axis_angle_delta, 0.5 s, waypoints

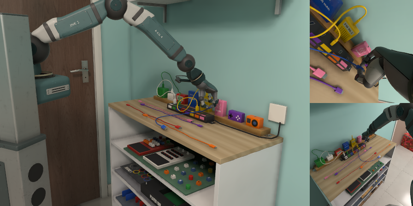R 467 -579 69, -15 -19 -97, 80 -61 0, 2, tips 18 34 106, 18 57 108, 7 44 65. Base. Camera -671 -816 376, 89 39 -24, 41 -91 1

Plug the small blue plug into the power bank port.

position: 0.0 0.0 0.0; gripper: 0.0; thumb: 0.0 0.4 -0.2; index: 0.0 -0.4 -0.2; middle: 0.0 0.1 0.0
base: 0.0 0.0 0.0
